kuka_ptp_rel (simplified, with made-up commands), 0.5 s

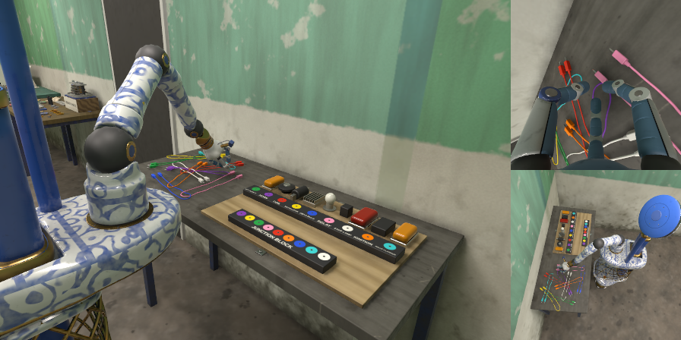R joints -39 51 -9 97 -106 13 -48, 635 279 60, 65 6 -75, -75 -8 -66, 24, tips 0 -20 147, 17 10 146, -17 10 147. Torso joints 577. Base. Camera -210 -762 558, 65 66 -37, 71 -70 1

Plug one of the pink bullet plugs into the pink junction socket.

PTP_REL {A1 1.00, A2 3.59, A3 0.21, A4 -3.49, A5 -0.39, A6 -0.03, A7 0.56}
GRIP(23.9)
